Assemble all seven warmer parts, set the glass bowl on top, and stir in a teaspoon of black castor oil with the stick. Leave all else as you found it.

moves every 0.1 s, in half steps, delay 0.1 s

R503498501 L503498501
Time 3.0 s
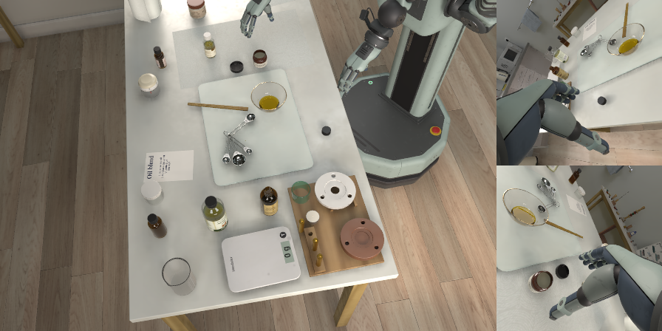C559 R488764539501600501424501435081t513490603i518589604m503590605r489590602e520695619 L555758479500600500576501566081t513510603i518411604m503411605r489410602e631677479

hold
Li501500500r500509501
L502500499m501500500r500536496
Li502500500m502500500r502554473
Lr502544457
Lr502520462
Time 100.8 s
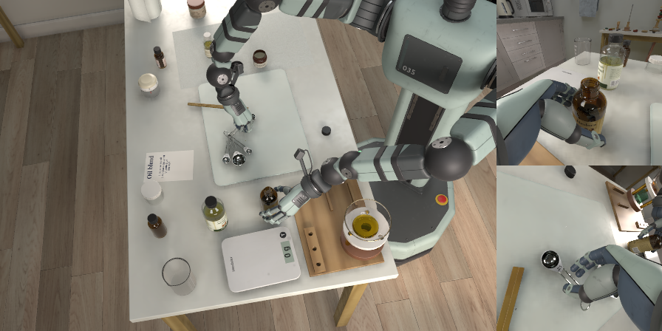C559 R472793467482597519568526432021t512523605i520556606m506556605r491534556e495680478 L493787395435569531543500590072t513503604i518419606m504418606r490418602e587713382

hold
hold
R502498499
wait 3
L504498500
hold
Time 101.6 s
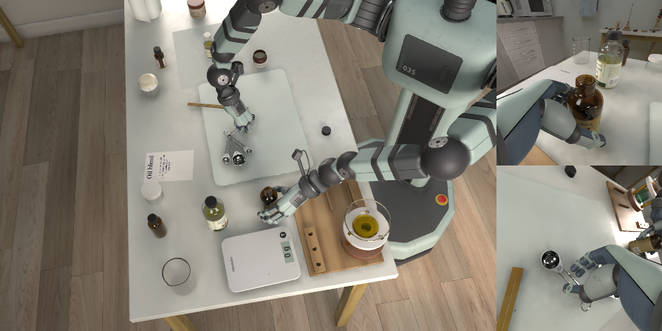C559 R472793466482597519568526432021t512523605i520556606m506556605r491534556e495681478 L493788396434569531543500590072t513503604i518419606m504418606r490418602e587713383

L504498499
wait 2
R503500501
R503504501
R503506501
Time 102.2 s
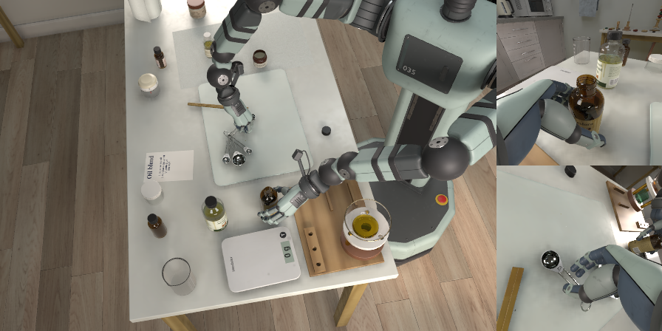C559 R472794467482597519568526432021t512523605i520556606m506556605r491534556e495681478 L493788395434569531543500590072t513503604i518419606m504418606r490418602e587713383

R503508501
R503510501
R502510499
R502506499
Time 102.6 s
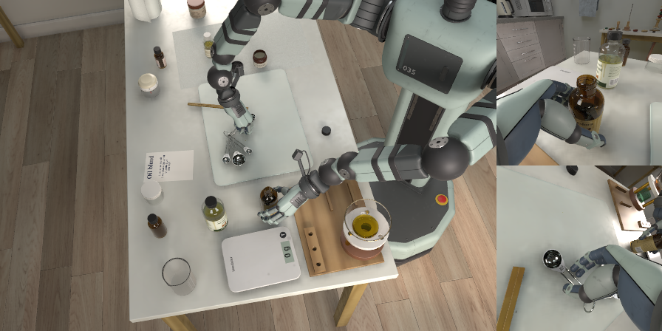C559 R472796466482597518568525432021t512523605i519555605m506556605r491534556e494683477 L493788395434569531543500590072t513503604i518419606m504418606r490418602e587713383

R503496501
Ri501503500
hold
R503498501i500501500
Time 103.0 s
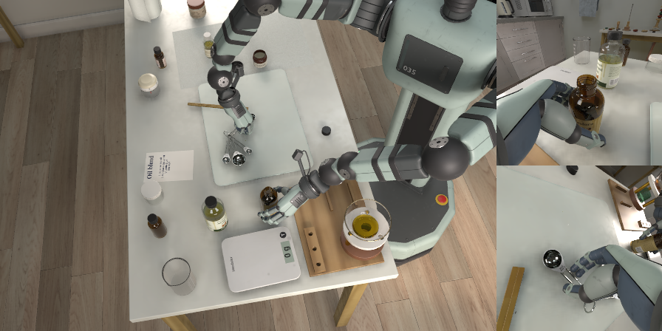C559 R472796466482597519568526432021t512523605i520556605m506556605r491534556e494682478 L493788395435569531543500590072t513503604i518419606m504418606r490418602e587713383

hold
hold
Rt500504500i500498500m500497500 Lt500496500i500502500m500502500r500502500
Rt500505500i500495500m500495500 Lt500492500i500506500m500506500r500506500
Rt500505500 Lt500490500i500509500m500509500r500509500
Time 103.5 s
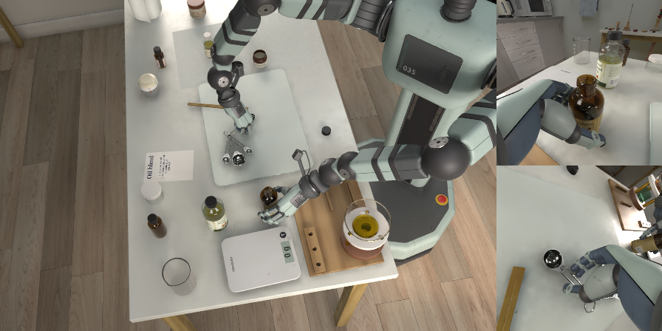C559 R472796467482597519568526432018t513524605i520556605m506555605r491534556e494682478 L493788395434569531543500590069t513501604i518420606m504419606r490419602e587713383

Rt500505500i500495500m500495500 Lt500489500i500510500m500511500r500511500
Rt500505500i500495500m500495500 Lt500494500i500510500m500511500r500511500
Rt500500499i500495500m500499500 Lt500495500i500504500m500505500r500505500
Ri500494500m500501500 Lt500496500i500504500m500505500r500504500
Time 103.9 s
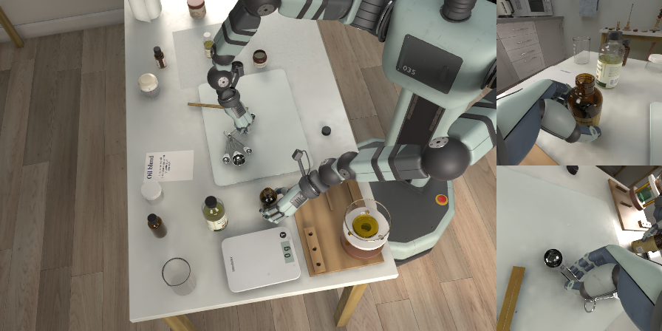C559 R472796467482597519568526432009t513528605i520550606m506550606r491534556e494682478 L493788395434569531543500590046t513490604i518432606m504432606r490432602e587713383

Rt500499500i500494500 Lt500497500i500501499m500501499r500505500
Rm500499500 Lt500490499i500505499m500503499
Rt501510498i499496498m499494498r500500499 Lt501484498i500508499m500505499
Rt502522492i497491495m499488495r500500497 Lt501483497m500505499r500503499
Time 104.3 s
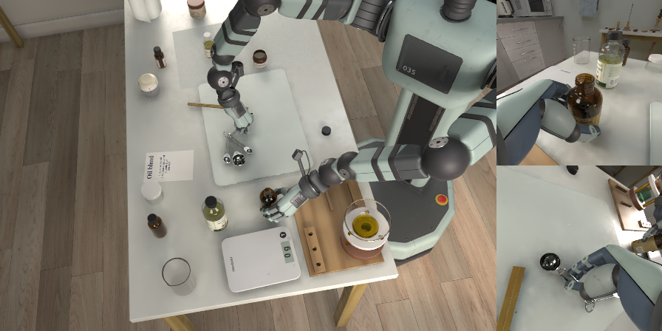C559 R472796467482597519568526432006t513528605i520544606m506550605r491534556e494682478 L493788395434569531543500590044t513489604i518434605m504432605r490436602e587713383

Rt504528486i497488493m499486493 Lt501482497i499510499m500507499
Rt503522488
Rt503520490i497489495m499490495r500500498 Lm500508499
Rr500500498 Lm500507499
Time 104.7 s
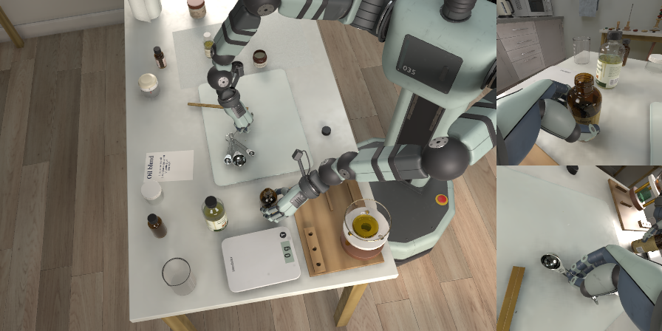C559 R472796467482597519568526432000t513537602i522540603m505544603r491534553e494682478 L493788395434569531543500590042t513488604i517434605m503433605r489437602e587713383

Ri495489495m500490495r500500498
Rt504520489i496487493r500500498
hold
Rt504521489i498487494m497490495r500501498 Lt500484498i500509499
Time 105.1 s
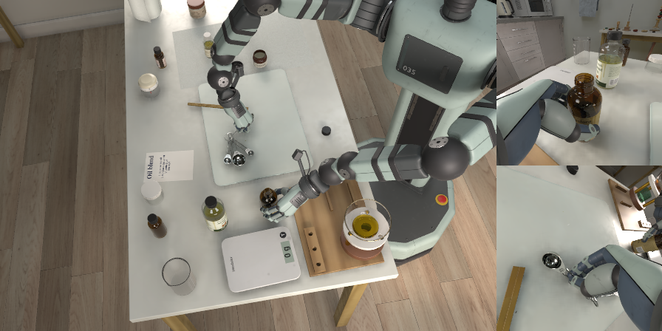C559 R472796467482597519568526432000t513537602i518542604m507543603r492534550e494682478 L493788395434569531543500590042t513488604i517435605m503433606r489437602e587713383

Rr500501498
Li500508499
Rt503522489r500501498 Lm501506499r500502500
Ri496487494 Lt500484498i500507499
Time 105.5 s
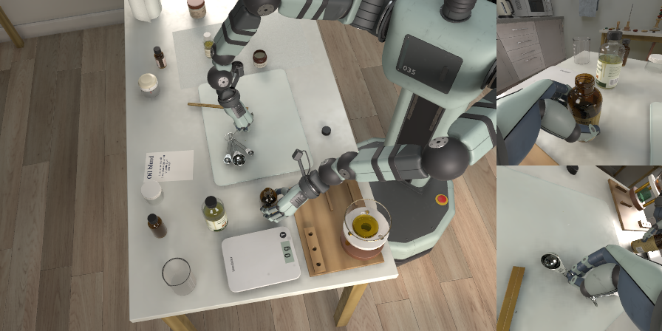C559 R472796467482597519568526432000t513537602i520542605m507543604r491535548e494682478 L493788395434569531543500590042t513489605i518435605m503433606r489437602e587713383

L503496501t499485498m500505499
R504492499 L503490501
R503482497 L502478499t500485498
R504470494t504523488i494486493m497489494r500501500 L502462499
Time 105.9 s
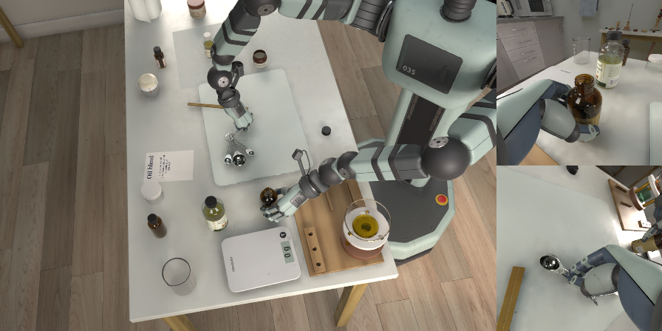C559 R472795466482597518568526432000t513537603i521541605m507543604r491536547e495681477 L493787396435569531543500590042t512489605i518435605m503433606r489436602e587712383

R506458493 L504446499
R507442491 L504432500
R508432488 L504424500
R509424486 L503420501
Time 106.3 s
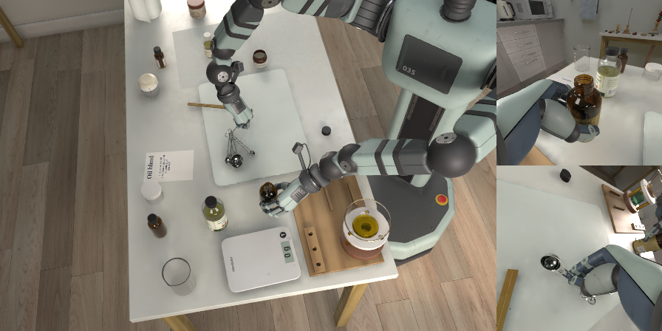C559 R473785464482597519568526432000t512537603i520541605m505543604r491536547e499673478 L493776395434569531543500590042t512489605i518435605m503433606r489436602e589704381

R511422483 L502420499
R514422480503504501500 L504422500
R520426475505510502500 L512422497
R532434466510518503500 L526426494501502497500
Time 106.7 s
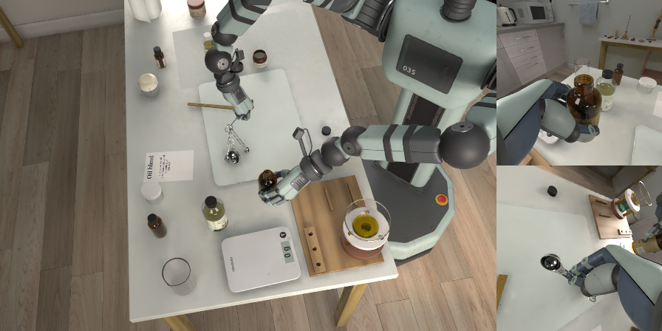C559 R474770460482596520567527431000t512537603i520541605m505543604r491536547e508662478 L493760395434569531543500590042t512489605i518435605m503433606r489436602e593694380

R541446456512524504500 L543432490503506497500
R546460452515530505500i495485492m499488493 L567444485505508496500
R548472451517534504500 L584456480507510495500t502485498e579468456
R548484453517534504500 L598470477506510493500e593478453
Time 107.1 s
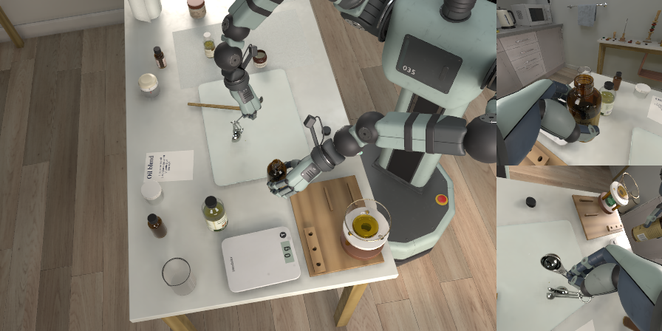C559 R482760452484593532552535423000t512537603i520541605m505543604r491536547e520654473 L503747393437569535546497589042t512489605i518435605m503433606r489436602e605684374

R549490455517534504500 L605478476506512493500e601484456
R547492456517536504500 L605480478506512493500e608488462
R547490456517536504500 L605480478508512493500e612494469
R547490456517534504500t506523489i495484492 L605480478507512491500e615500476
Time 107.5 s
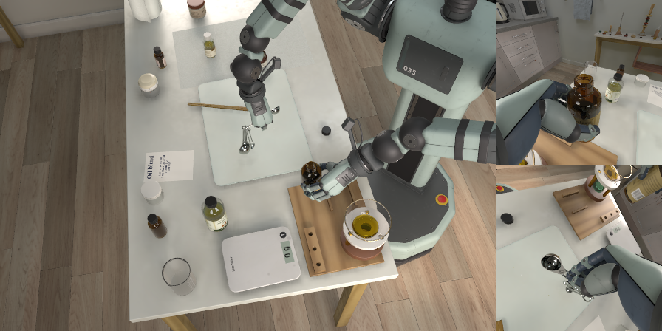C559 R492758442492588547531547417000t512537603i520541605m504543604r491536547e529652466 L525743388444571543553491584042t512489605i518435605m503433606r489437602e628681366

R547490456517534504500 L605480478507514491500
R545492457519536503500 L605480478506514493500
R545494457518536502500 L601482478508512493500
R543494457518534502500 L584486484513510489500
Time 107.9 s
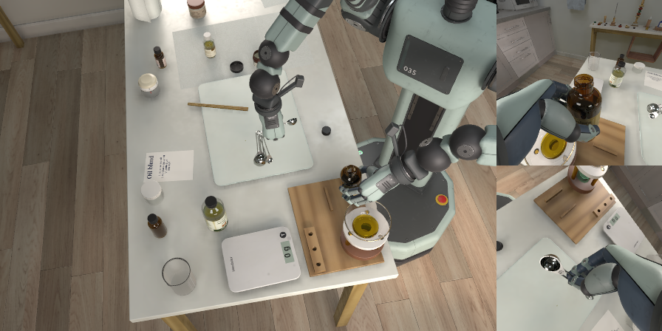C559 R502756433503581559508559419000t512536603i519541605m504543604r491536547e536653459 L547739384452571552560483578042t512489605i518435605m503433606r489437602e653683364

R542494458515534500500 L565494490517508483500
R540496459517536500500 L545500495521506481500
R538496459516536498500 L527504498522502480500
R538496459516534498500t506523488i495483491m500487492 L515506500522502480500
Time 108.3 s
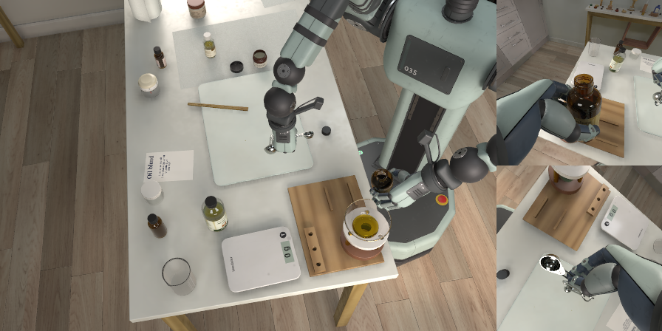C559 R511755424518573566489568428000t512536603i519541605m504543604r491536547e538655455 L560738382463568563561467572042t512489605i518435605m503433606r489437602e661684365

R538496459516534498500 L510510505522502479500
R539498461518536497500 L507510506522500480500
R539498461517536495500 L505510507522500480500
R537498462517536493500 L505510507522500480500
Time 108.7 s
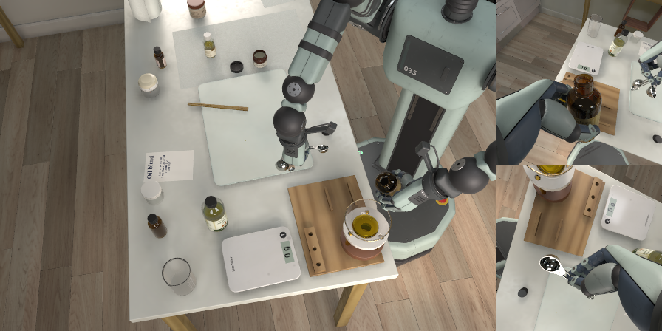C559 R520754415536564568473577442000t512536603i520540605m504542604r491536547e536659450 L562740382472561574555447564042t512489605i518435605m503433606r489437602e657683365

R537498462517534493500i495482490 L503512507522500480500
R536498465517534493500 L503512507522500480500
R536500465514534492500 L503510507522500480500
R536500465514536492500 L505510507522500480500
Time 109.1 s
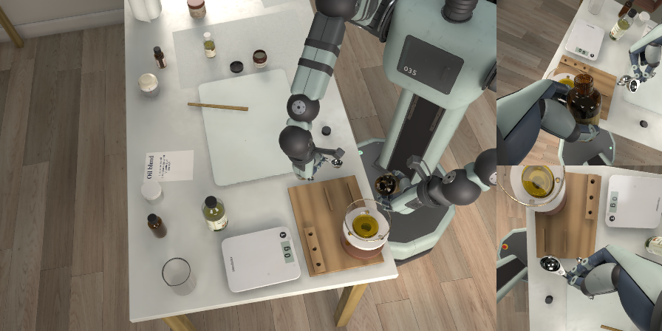C559 R528753406556553564465585460000t512536603i519540605m504542604r491536547e531665447 L563743383481551584546430554042t513489605i518435605m503433606r489437602e652683364

R536500466516536492500 L505512507522500480500
R536500466515534490500 L505512507522500480500
R534500467513534490500 L505512507521500481500
R534502465514534492500 L503510507521500481500
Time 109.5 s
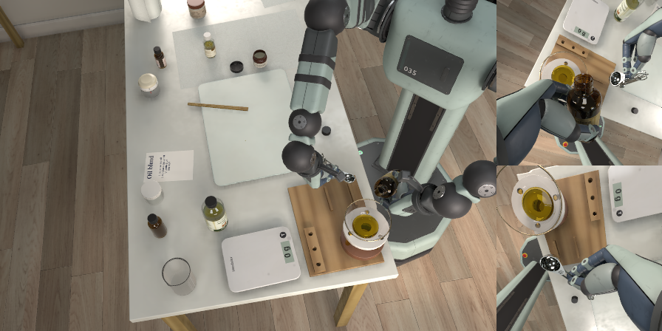C559 R536753398574543552463590479000t512536603i519540605m504542604r491536547e525672444 L565745385487539591535416541042t513489605i518435605m503433606r489437602e646685363

R536500466516534492500 L503510507519500482500e467516493
R538500466515536490500 L505508507516500485500
R534500467513534490500 L504504505510500492500
R530500473512530493500 L501500504505500496500
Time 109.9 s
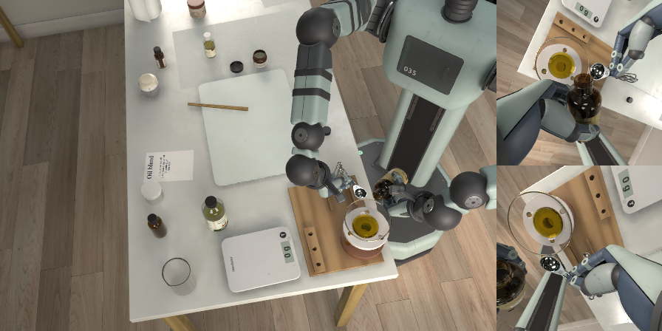C559 R544753390587532536466594498000t512536603i519540605m504542604r491536547e522680442 L565747385491528596525408530042t513489605i518435605m503433606r489437602e642687362

R526500479510524494500
R518500486507518495500
R510500492503510497500
R506498498502504499500
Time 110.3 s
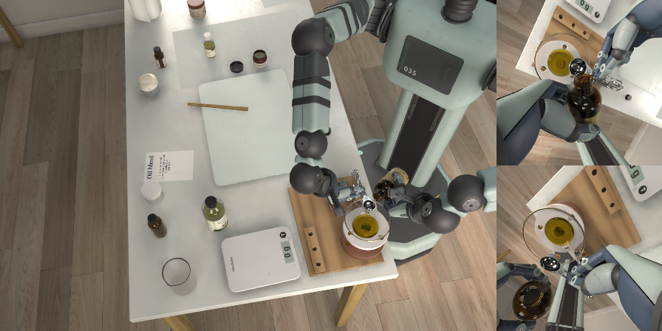C559 R549754385593527524470595510000t512536603i519540605m504542604r491536547e520683441 L565747386491527596524407528042t513489605i518435605m503433606r489437602e641687362

hold
hold
hold
Rt506522488i496483490
